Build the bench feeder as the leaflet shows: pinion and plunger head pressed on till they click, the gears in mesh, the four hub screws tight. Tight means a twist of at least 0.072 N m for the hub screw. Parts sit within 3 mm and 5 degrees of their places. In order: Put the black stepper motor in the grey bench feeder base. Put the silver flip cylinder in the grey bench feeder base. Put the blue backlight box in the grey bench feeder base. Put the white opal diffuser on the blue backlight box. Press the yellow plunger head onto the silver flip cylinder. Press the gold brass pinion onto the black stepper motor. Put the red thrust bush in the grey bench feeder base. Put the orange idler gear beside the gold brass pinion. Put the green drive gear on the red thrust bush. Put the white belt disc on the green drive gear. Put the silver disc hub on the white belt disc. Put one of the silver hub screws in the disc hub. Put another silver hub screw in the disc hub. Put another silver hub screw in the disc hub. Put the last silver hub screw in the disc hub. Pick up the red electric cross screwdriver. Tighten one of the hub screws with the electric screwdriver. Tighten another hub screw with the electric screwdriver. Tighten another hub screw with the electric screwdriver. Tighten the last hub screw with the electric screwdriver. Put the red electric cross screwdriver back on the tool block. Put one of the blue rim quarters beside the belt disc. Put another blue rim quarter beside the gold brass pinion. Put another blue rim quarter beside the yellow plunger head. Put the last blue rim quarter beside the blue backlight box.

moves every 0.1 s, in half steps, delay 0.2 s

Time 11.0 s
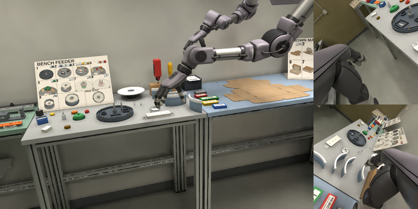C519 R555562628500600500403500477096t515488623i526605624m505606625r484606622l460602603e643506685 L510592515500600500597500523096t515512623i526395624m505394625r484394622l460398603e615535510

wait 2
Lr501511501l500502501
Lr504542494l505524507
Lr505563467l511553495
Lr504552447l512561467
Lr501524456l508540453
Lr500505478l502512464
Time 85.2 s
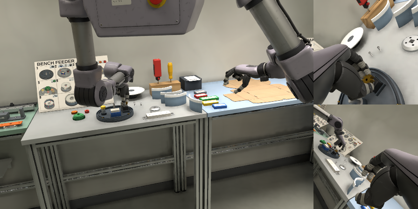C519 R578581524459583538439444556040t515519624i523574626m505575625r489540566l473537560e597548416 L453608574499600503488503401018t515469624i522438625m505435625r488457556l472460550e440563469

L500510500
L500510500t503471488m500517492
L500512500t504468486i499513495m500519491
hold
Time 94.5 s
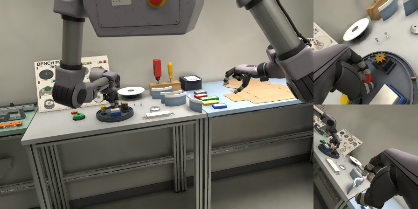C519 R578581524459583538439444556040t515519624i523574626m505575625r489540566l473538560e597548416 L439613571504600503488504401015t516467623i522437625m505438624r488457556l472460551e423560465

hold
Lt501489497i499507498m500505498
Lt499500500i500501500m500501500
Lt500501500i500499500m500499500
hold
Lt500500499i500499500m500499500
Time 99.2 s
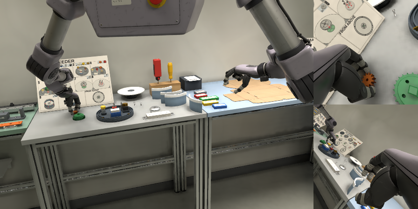C519 R578581524459583538439444556040t515519624i523574626m505575625r489540566l473537560e597548416 L381621586500600500472500404028t515476624i522433625m505432626r489460566l473463560e394541492

Lt501489498i500504499m500506498r500500499l500500499
Lt502478494i499508497m500511496r500500497l500500497
L500496500m500510496
L503476500t502480494i499509497m500511496r500500497
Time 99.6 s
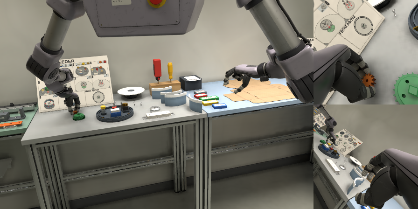C519 R578581524459583538439444556040t515519624i523574626m505575625r489540566l473538560e597548416 L381621586500600500472500404026t515475624i522435625m505433625r489460566l473463559e394541492

L512454499r500500497l500500498
L542452495500502500500l500500498
L575458492t502480494i499510497m500512496r500500497l500500498
L597468491499502498500t502477493i499511497m500513495r500500497l500500498
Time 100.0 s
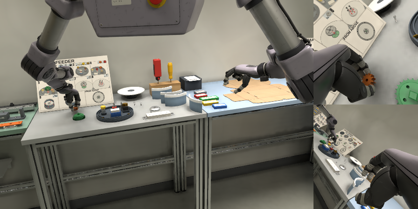C519 R577581524458583538439444556040t515519624i523574626m505575625r489540566l473537560e597548416 L385613585500600500471500404024t515474624i522435625m505433625r489460561l473462556e389539486

L602474492t502474491i499512496m500514494l500499498
L602478492500502500500t502473491i499513496m500515494r500499497l500499498
L605478492500504500500l500499498
L604480490t503473491l500499498
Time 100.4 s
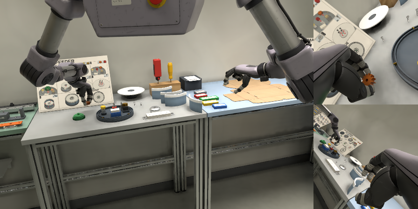C519 R577581524459583538439444556040t515519624i523574626m505575625r489540566l473538560e597548416 L404608584500600500471500404024t515473624i522436625m505434625r489460559l473462554e392543482

L605478492r500499499
L605478492500502500500
L605478492500504500500
L598484492r500499499l500499499
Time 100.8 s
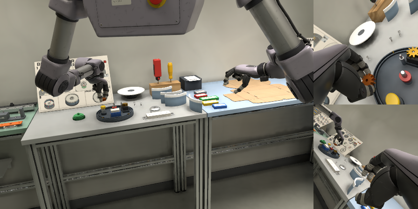C519 R578581524459583538439444556040t515519624i523574626m505575625r489540566l473538560e597548416 L430602581499600500469500405023t514474624i522436625m505434625r488458556l472461551e409554478

L582496492499502498500
L552516495t504476492i499510497m500513495
L524530499t503479494i499509498m500512496
L507524499t503481494i499508498m500511496
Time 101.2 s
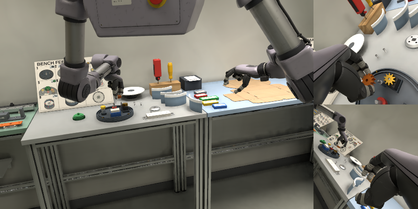C519 R578581524459583538439444556040t515519624i523574626m505575625r489540566l473538560e597548416 L447602579500600500467500405023t515474624i522436625m505434625r488457555l472460551e426560477

hold
hold
hold
L499502498503494500500
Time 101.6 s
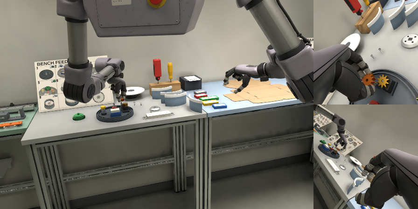C519 R578581524459583538439444556040t515519624i523574626m505575625r489540566l473538560e597548416 L448605579500600500467500406024t516474624i522435625m505434625r488457555l472460551e428560477

L500506497505490504500
L502508496
L502508499
L498508501
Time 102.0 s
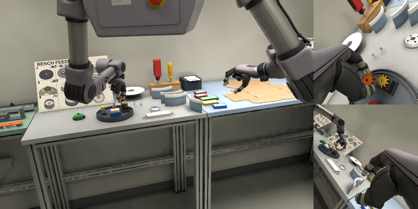C519 R578581524459583538439444556040t515519624i523574626m505575625r489540566l473538560e597548416 L448605579499600502471502404024t516474624i522435625m505434625r488457555l472460551e429561475

L500510500
L500512500
L500514500
L500512500
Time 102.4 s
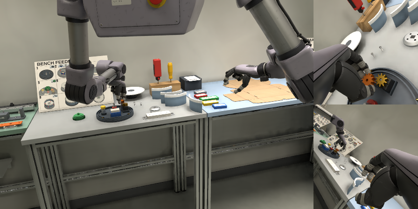C519 R578581524459583538439444556040t515519624i523574626m505575625r489540566l473537560e597548416 L448607579499600502471502404024t516474624i522435625m505434625r488457555l472460551e430561475

L500510500
hold
hold
hold
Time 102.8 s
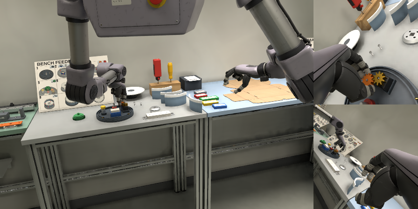C519 R578581524459583538439444556040t515519624i523574626m505575625r489540566l473538560e597548416 L448610579499600502471502404024t516474624i522435625m505434625r488457555l472460551e430561475

Lt500490498i500504499m500506498
Lt500501500i500501500m500501500
Li500499500m500499500
hold
Lt500500499i500499500m500499500
Lt500501500i500499500m500499500
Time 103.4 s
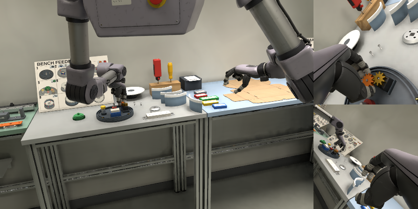C519 R578581524459583538439444556040t515519624i523574626m505575625r489540566l473538560e597548416 L448610579499600502471502404028t515476624i522434625m505432626r488457555l472460551e431561475

Lt500504500i501494500m500495500r500500501
Lt500508500i501489499m500491499r500502505l500501504
Lt500506500m500493499r500503506l501503505
Lt500503500i500496500m500497500r500503507l501502506
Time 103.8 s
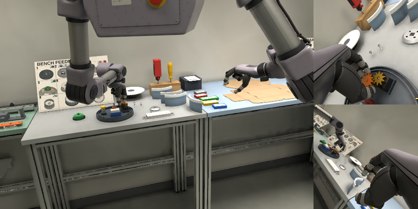C519 R578581524459583538439444556040t515519624i523574626m505575625r489540566l473538560e597548416 L448610579499600502471502404031t516477624i522432625m505431626r488457556l472460551e431561475

Lr500501506l500501505
Lt500499500l500500504
L500488500
L499466498
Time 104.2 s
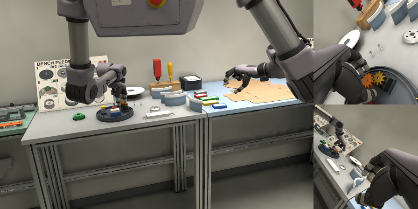C519 R578581524459583538439444556040t515519624i523574626m505575625r489540566l473538560e597548416 L448610579499600502471502404043t515483624i523424625m505424625r489460564l473462558e430561475

L488458497500496500500t499501500i500498500m500498500r500500501
L471462495500488500500
L454476490499482498500t500504500i500496500m500496499
L439492487499478498500
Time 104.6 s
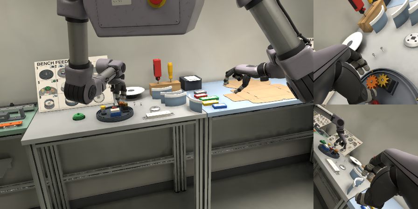C519 R578581524459583538439444556040t515519624i523574626m505575625r489540566l473538560e597548416 L447604579499600502473502404043t515482624i523424625m505424626r489460566l473462559e429561475

L431502486500476500500m500498500
L431504486500474500500t500504500i500496500m500496500
L431504486500474500500i500497500
L432504484500476500500t500506500i501495500m500495500
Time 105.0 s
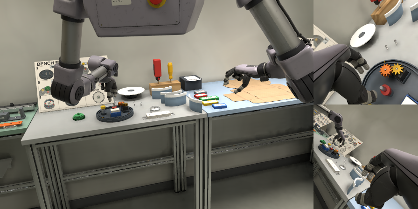C519 R578581524458583538439444556040t515519624i523574626m505575625r489540566l473538560e597548416 L435601576499600502488501401050t515485624i523421625m505420625r489460566l473462559e418558471

L429504484499476498500t500502500i500498500m500499500
L427504484499474498500t500504500i500496500m500496500
L421504483500470500500t500503500i500497500
L413506479498468501500
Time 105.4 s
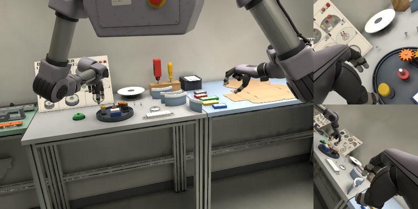C519 R578581524458583538439444556040t515519624i523574626m505575625r489540566l473538560e597548416 L417602572500600501510501400059t515490624i524416625m505416625r489460566l473462559e402552467

L411510480498468501500
L418516483500470500500i500499500
L441526485500476500500
L471534492
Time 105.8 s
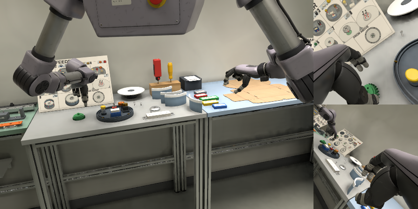C519 R577581524458583538439444556040t515519624i523574626m505575625r489540566l473538560e597548416 L399604569500600500533500406065t515493624i524413625m505413625r489460566l473462559e390544465

L493530498
hold
L500502500
hold
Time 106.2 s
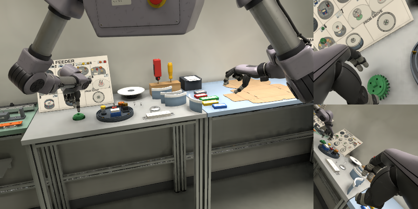C519 R578581524459583538439444556040t515519624i523574626m505575625r489540566l473537560e597548416 L393610567500600500540500408065t515493624i524413625m505413625r489460566l473462559e391545464

hold
L500520500
L499540498t500498500i500502500m500502500
L500544500t500495500
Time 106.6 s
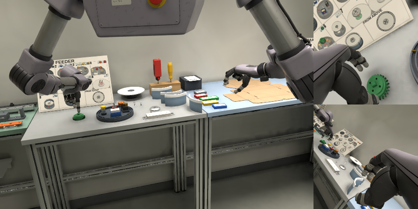C519 R578581524459583538439444556040t515519624i523574626m505575625r489540566l473537560e597548416 L393610567500600500540500408065t515493624i524413625m505413625r489460566l473462559e391545464

L500538500t500490500i500504500m500504500r500500498l500500499
L500524500t500498500i500501500m500500501r500499500l500500501
Lt500502500i500501500m500501500r500499500
Lr500500501l500500501
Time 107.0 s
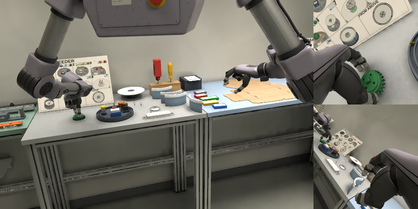C519 R578581524459583538439444556040t515519624i523574626m505575625r489540566l473538560e597548416 L393619567500600500540500408059t515489624i524415625m505415625r489460566l473462559e397549465

Lt500499500i500502500m500502500
Lt500495500i500505500m500505500
hold
Lt500495500i500505500m500505500
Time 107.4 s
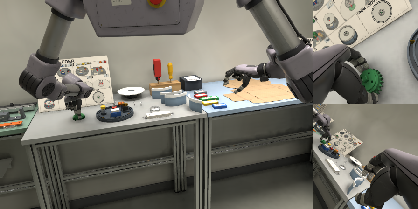C519 R578581524459583538439444556040t515519624i523574626m505575625r489540566l473538560e597548416 L393620567500600500540500408056t515488624i524418625m505418625r489460566l473462560e398550465

Lt500495500i500505500m500499500
Lt500501500i500505500m500499500
Lt500501500i500505500
Li500505500
Lt500499500i500501500
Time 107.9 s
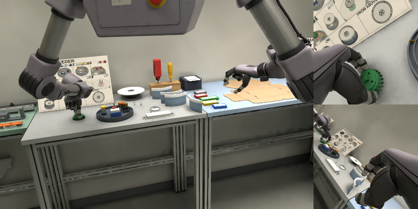C519 R578581524459583538439444556040t515519624i523574626m505575625r489540566l473538560e597548416 L393619567500600500540500408051t515488624i523423625m505419625r489460566l473462560e398550465

Lt500493500i500502500m500503500r500500499l500500499
Lt501487499i500505499m500506499r500500497l500500497
Lt501484498i499507499m500507499
L499498498r500500497
L500478500t501485498i499509499m500507499r500500497l500500498
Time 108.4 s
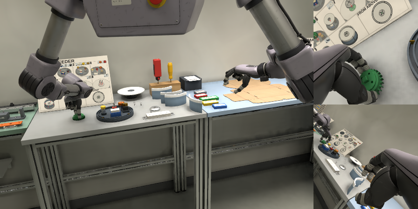C519 R578581524459583538439444556040t515519624i523574626m505575625r489540566l473538560e597548416 L393619567500600500540501408048t515486624i523424625m505421625r489460564l473462558e398550465

L503452500m500508498l500500498
L515434503500496500500r500500497l500500498
L534432504499494498500r500500497l500500498
L565444508499490498500
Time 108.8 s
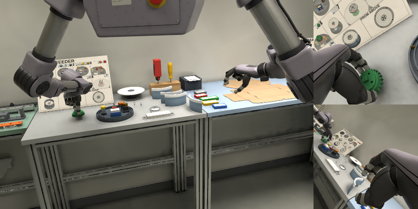C519 R577581524458583538439444556040t515519624i523574626m505575625r489540566l473538560e597548416 L393613567499600500540500408047t515485624i523424626m505421625r489460561l473462556e394548464

L588458513500484500500r500499497l500499498
L602472514500482500500
L604478513500482500500
L601478513500482500500r500499499l500499498
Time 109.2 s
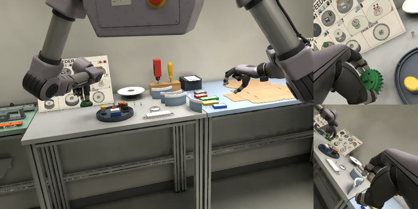C519 R578581524459583538439444556040t515519624i523574626m505575625r489540566l473538560e597548416 L411601569500600500550500414047t515485624i523424626m505421625r488459557l473462553e407555466

L600480511500482500500
L595488512498484501500
L580500509498486501500
L551516506
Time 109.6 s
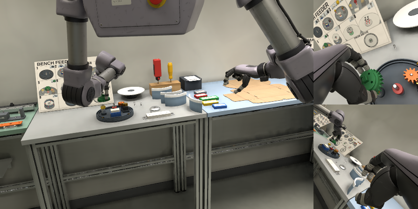C519 R578581524459583538439444556040t515519624i523574626m505575625r489540566l473538560e597548416 L430597571500600501560501420047t515485624i523424626m505421625r488458556l472461551e429561470

L521528501
L504522499
hold
hold
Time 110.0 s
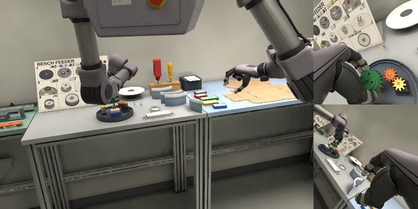C519 R577581524459583538439444556040t515519624i523574626m505575625r489540566l473538560e597548416 L439601572499600500564500423047t515485624i523424626m505421625r488458556l472461551e444562472

hold
hold
hold
L500502500501496502500
L500504500501494502500
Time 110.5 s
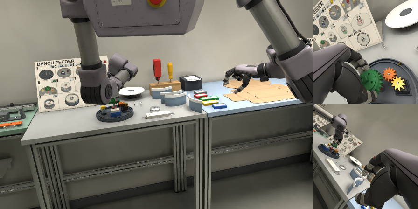C519 R578581524459583538439444556040t515519624i523574626m505575625r489540566l473538560e597548416 L439601572500600500564500423047t515485624i523424626m505421625r488458556l472461551e444562472

L502504499501496502500
L500506500
L500508500
L500510500
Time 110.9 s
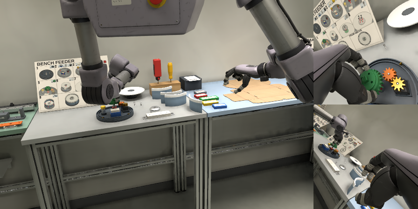C519 R578581524459583538439444556040t515519624i523574626m505575625r489540566l473537560e597548416 L439602572498600501566502425047t515485624i523424626m505421625r488458556l472461551e445562472

L500514500
L500520500
L500520500
L500514500
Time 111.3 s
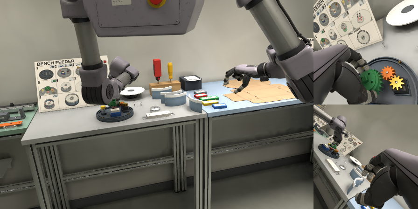C519 R578581524459583538439444556040t515519624i523574626m505575625r489540566l473538560e597548416 L439605572498600501566502425047t515485624i523424626m505421625r488458556l472461551e445562472

L500508500
hold
L500500500
hold
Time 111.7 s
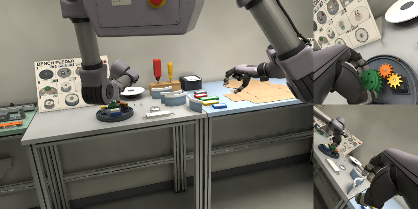C519 R578581524459583538439444556040t515519624i523574626m505575625r489540566l473538560e597548416 L439608572498600501566502425047t515485624i523424626m505421625r488458556l472461551e445562471

Lt502489499i499507499m500505499r500499500l500499500
Lt501496500i500502500m500502500
Lt500501500i500499500m500499500r500501500l500501500
Lr500501500l500501500
Lt500501500i500499500m500498500
Lt500501500i500499500m500498500
Lt500503500i500497500m500496500
Lt500506500i501491500m500494500r500501503l500500502
Lm500496500r500501505l500501505
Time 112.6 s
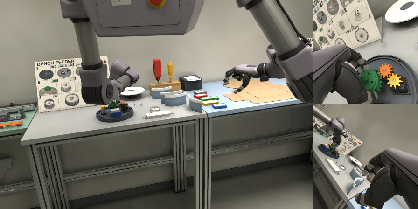C519 R578581524459583538439444556040t515519624i523574626m505575625r489540566l473538560e597548416 L439608572498600501566502425051t515487624i523422626m505419625r488458556l473461551e445562471

Lt500503500i500495500r500501507l500502505
L500498500r500501506l500501505
L500484500t500499500r500500505l500500504
L500470500i500501500r500500503
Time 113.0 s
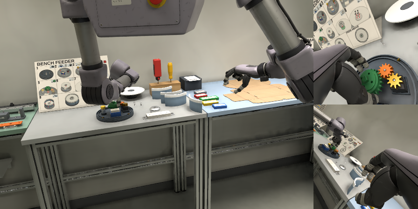C519 R578581524459583538439444556040t515519624i523574626m505575625r489540566l473538560e597548416 L439608572498600501566502425063t515492624i524414626m505415625r489460563l473463557e445562471

L500460500
L500456500
L500460500
L500470500
